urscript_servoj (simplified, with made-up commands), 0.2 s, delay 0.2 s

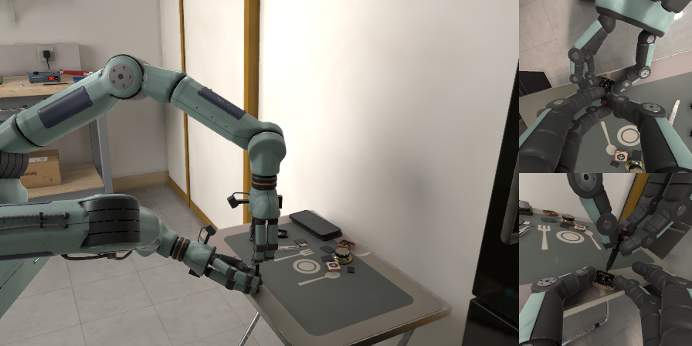R joints -8 89 39 94 65 -115 58, 703 126 24, 93 -13 -34, -4 -97 25, 45, tips 0 -27 177, 15 54 178, -15 27 182. L joints -12 57 -8 65 -31 74 -83, 722 128 87, -3 -7 -100, -25 97 -6, 0, tips 0 10 176, 15 -10 178, -15 1 174. Torso joints 248. Camera 708 -881 668, 1 94 -34, 100 0 2
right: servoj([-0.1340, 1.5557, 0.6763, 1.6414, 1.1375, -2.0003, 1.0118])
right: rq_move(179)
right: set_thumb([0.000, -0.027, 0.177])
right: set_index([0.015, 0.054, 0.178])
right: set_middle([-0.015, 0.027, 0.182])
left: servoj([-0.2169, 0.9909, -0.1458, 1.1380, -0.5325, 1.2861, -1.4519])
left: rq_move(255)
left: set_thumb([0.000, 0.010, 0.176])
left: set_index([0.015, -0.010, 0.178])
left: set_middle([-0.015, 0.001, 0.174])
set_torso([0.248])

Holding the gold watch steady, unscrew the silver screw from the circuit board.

right: servoj([-0.1333, 1.5559, 0.6762, 1.6415, 1.1362, -1.9988, 1.0124])
right: rq_move(204)
right: set_thumb([0.000, -0.019, 0.174])
right: set_index([0.015, 0.055, 0.178])
right: set_middle([-0.015, 0.015, 0.179])
left: servoj([-0.3129, 0.9604, -0.3181, 1.2429, -0.3373, 1.1450, -0.7836])
left: set_thumb([0.000, -0.009, 0.166])
left: set_index([0.015, 0.017, 0.164])
left: set_middle([-0.015, 0.012, 0.169])
